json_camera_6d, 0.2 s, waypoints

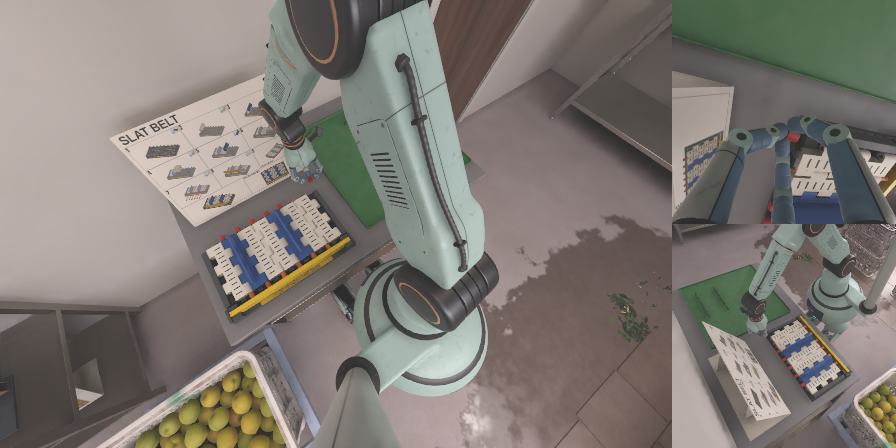R -91 -159 736, 14 41 90, 34 84 -43, 5, tips 0 -3 144, 13 6 146, -13 5 145. Base. Head -34 68. Camera 1481, 0 -38 -92
{"arm": {"position": [-0.091, -0.159, 0.736], "rotation": [0.930, -0.367, 0.023, 0.341, 0.835, -0.432], "gripper": 0.005, "thumb": [0.000, -0.003, 0.144], "index": [0.013, 0.006, 0.146], "middle": [-0.013, 0.005, 0.145]}, "base": [0.000, 0.000, 0.000], "head": [-0.588, 1.181]}

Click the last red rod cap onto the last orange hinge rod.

{"arm": {"position": [-0.136, -0.127, 0.724], "rotation": [0.838, -0.538, 0.093, 0.517, 0.728, -0.450], "gripper": 0.000, "thumb": [0.000, 0.002, 0.141], "index": [-0.001, 0.001, 0.139], "middle": [0.001, 0.002, 0.138]}, "base": [0.000, 0.000, 0.000], "head": [-0.586, 1.180]}
